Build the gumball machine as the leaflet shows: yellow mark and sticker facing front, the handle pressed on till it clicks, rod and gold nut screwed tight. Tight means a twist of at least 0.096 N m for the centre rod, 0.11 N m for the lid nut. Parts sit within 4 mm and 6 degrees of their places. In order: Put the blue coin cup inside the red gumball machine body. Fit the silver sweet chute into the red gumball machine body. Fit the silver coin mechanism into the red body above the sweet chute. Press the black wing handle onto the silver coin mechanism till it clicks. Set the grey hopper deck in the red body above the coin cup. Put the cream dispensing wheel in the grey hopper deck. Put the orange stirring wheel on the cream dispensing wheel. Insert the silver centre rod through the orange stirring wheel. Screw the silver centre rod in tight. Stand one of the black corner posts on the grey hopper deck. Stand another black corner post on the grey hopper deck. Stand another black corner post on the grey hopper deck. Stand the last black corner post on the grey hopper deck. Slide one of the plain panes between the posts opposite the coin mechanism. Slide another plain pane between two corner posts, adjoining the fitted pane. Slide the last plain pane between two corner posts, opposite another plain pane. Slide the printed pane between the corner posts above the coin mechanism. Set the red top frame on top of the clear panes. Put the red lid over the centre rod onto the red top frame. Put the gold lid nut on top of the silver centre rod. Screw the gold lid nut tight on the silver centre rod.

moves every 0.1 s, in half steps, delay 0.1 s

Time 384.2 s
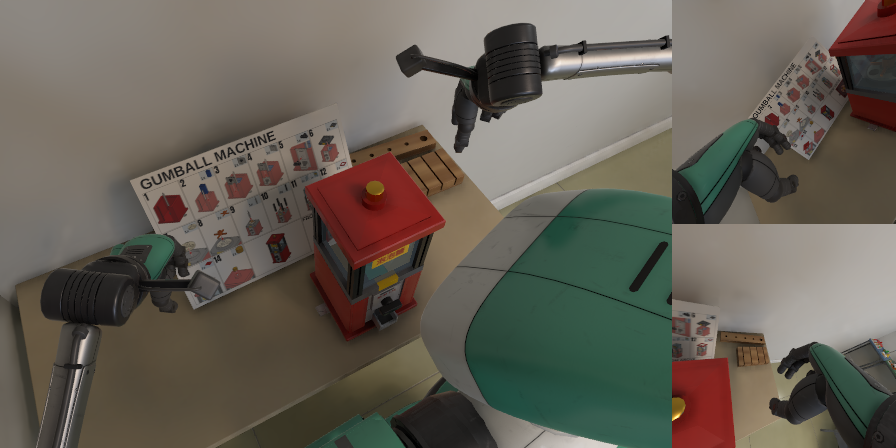C556 R548622376500600500522500598037t515521625i524573625m506573625r490540566l479539560e627584360 L445650326500600501509501400039t514480624i524426626m507426626r490460566l479461559e443632223

done
